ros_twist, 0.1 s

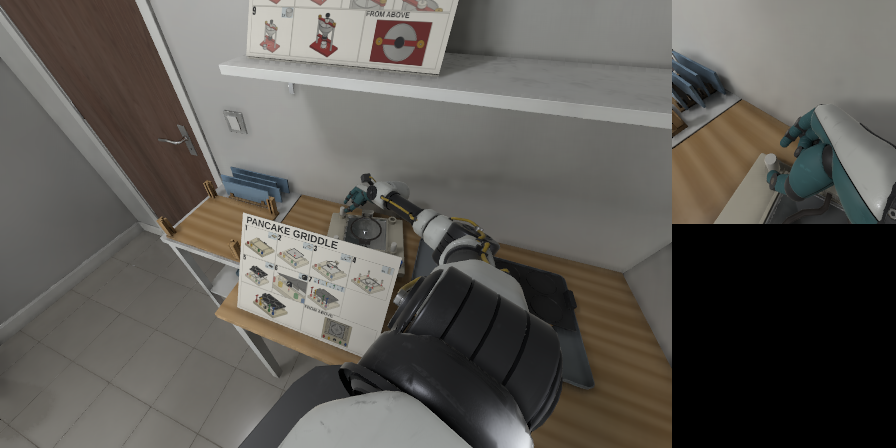R 471 -615 938, 47 46 -75, 69 -73 -1, 20, tips 15 22 124, 15 72 125, 6 43 74, -10 41 65, -21 39 59. Base. Head -49 46. Camera 44 -67 1556, 46 -52 -72, -75 -66 0

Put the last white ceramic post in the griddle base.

twist: {linear: {x: -0.035, y: 0.072, z: 0.082}, angular: {x: 0.06, y: -0.08, z: 0.45}}
gripper: {position: 0.020}
thumb: {thumb_x: 0.000, thumb_y: 0.000, thumb_z: 0.000}
index: {index_x: 0.000, index_y: 0.000, index_z: 0.000}
middle: {middle_x: 0.000, middle_y: 0.000, middle_z: 0.000}
ring: {ring_x: 0.002, ring_y: -0.010, ring_z: 0.006}
little: {little_x: 0.000, little_y: 0.000, little_z: 0.000}
cmd_vel: {linear: {x: 0.000, y: 0.000}, angular: {z: 0.00}}
head: {pan: 0.00, tilt: 0.00}
